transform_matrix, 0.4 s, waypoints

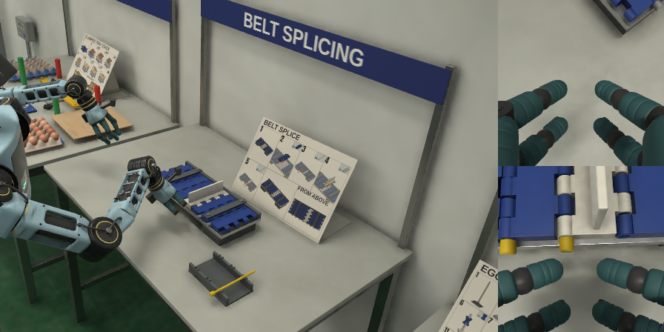R 550 94 59, 50 20 -84, 38 -93 0, 22, tips 19 -20 108, 19 18 108, -19 16 108, -19 -16 108. L 371 430 169, 49 -13 -86, -25 -97 0, 22, tips 18 19 131, 19 -19 131, -19 -20 131, -19 19 131. Base. Camera 333 -1264 1003, 28 82 -49, 96 -29 6
right matrix: 0.782 0.377 0.497 0.550 0.317 -0.926 0.204 0.094 0.537 -0.002 -0.844 0.059; gripper: 0.022; thumb: 0.019 -0.020 0.108; index: 0.019 0.018 0.108; middle: -0.019 0.016 0.108; ring: -0.019 -0.016 0.108
left matrix: 0.833 -0.254 0.492 0.371 -0.218 -0.967 -0.130 0.430 0.509 0.001 -0.861 0.169; gripper: 0.022; thumb: 0.018 0.019 0.131; index: 0.019 -0.019 0.131; middle: -0.019 -0.020 0.131; ring: -0.019 0.019 0.131
base: 0.000 0.000 0.000

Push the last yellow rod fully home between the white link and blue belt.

right matrix: 0.787 0.385 0.482 0.552 0.327 -0.923 0.203 -0.005 0.523 -0.002 -0.852 0.064; gripper: 0.020; thumb: 0.019 -0.018 0.109; index: 0.019 0.018 0.109; middle: -0.019 0.018 0.109; ring: -0.019 -0.018 0.109
left matrix: 0.833 -0.254 0.492 0.371 -0.218 -0.967 -0.129 0.430 0.509 0.000 -0.861 0.169; middle: -0.019 -0.019 0.131; ring: -0.019 0.020 0.131
